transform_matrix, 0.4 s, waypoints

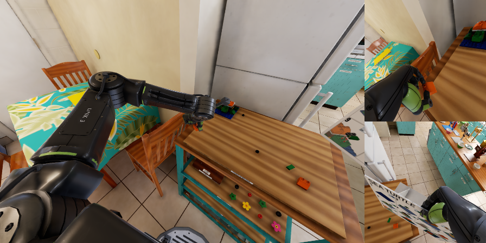R 476 -505 1290, 7 41 -91, 54 -78 -32, 0, tips 14 40 124, 19 53 126, 3 54 126, -13 52 121, -27 52 109. L 529 143 942, 11 -10 -99, -68 -74 -1, 11, tips 18 -29 106, 18 -65 109, 7 -45 63, -10 -43 56, -22 -42 51. Base. Head 24 41. Camera 100 31 1360, 69 30 -66, 40 -92 0
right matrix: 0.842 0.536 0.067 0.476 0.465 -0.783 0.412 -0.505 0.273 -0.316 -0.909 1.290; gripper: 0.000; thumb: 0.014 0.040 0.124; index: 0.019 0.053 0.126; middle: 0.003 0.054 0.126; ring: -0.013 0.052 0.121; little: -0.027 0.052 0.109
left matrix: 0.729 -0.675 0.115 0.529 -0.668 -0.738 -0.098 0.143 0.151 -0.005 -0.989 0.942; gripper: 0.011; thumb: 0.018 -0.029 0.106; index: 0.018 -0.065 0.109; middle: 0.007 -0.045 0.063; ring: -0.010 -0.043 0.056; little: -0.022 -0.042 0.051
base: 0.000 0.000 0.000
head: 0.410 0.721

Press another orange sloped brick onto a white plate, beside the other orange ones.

right matrix: 0.842 0.535 0.066 0.477 0.466 -0.783 0.412 -0.505 0.272 -0.316 -0.909 1.290; thumb: 0.018 0.059 0.116; index: 0.019 0.039 0.120; middle: 0.004 0.051 0.125; ring: -0.013 0.050 0.121
left matrix: 0.729 -0.676 0.113 0.530 -0.669 -0.737 -0.098 0.142 0.149 -0.005 -0.989 0.958; gripper: 0.000; thumb: 0.018 -0.032 0.104; index: 0.019 -0.059 0.106; middle: 0.007 -0.045 0.062; ring: -0.010 -0.044 0.055; little: -0.021 -0.041 0.051
base: 0.000 0.000 0.001
